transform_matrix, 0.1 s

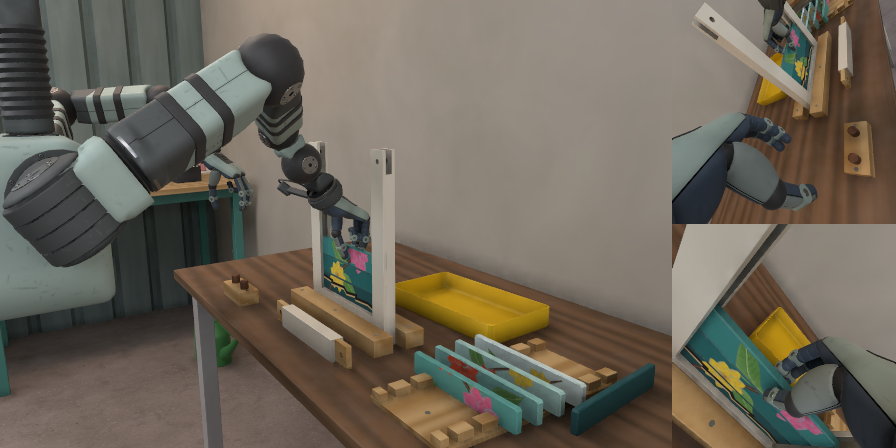R 558 8 140, 1 -1 -100, 100 0 1, 6, tips 13 30 105, 20 48 105, 5 48 105, -9 34 52. L 434 319 198, -1 0 -100, -71 70 1, 52, tips 13 -7 104, 19 -72 105, 6 -71 105, -8 -34 55. Base. Camera 23 -905 422, 47 85 -21, 87 -49 -3
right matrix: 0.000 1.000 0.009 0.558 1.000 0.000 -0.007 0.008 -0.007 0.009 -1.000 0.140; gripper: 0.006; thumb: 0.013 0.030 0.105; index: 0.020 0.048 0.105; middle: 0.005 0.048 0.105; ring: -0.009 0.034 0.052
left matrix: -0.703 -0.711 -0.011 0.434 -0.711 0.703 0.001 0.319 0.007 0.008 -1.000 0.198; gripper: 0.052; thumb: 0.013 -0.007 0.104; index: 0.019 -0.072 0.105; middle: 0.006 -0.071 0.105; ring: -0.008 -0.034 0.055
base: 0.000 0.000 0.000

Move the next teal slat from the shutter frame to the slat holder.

right matrix: 0.001 1.000 0.010 0.558 1.000 -0.001 -0.007 0.008 -0.007 0.010 -1.000 0.142; gripper: 0.000; thumb: 0.014 0.040 0.101; index: 0.020 0.044 0.104; middle: 0.005 0.043 0.103; ring: -0.009 0.034 0.051
left matrix: -0.703 -0.711 -0.011 0.434 -0.711 0.703 0.002 0.319 0.006 0.009 -1.000 0.198; middle: 0.006 -0.072 0.105
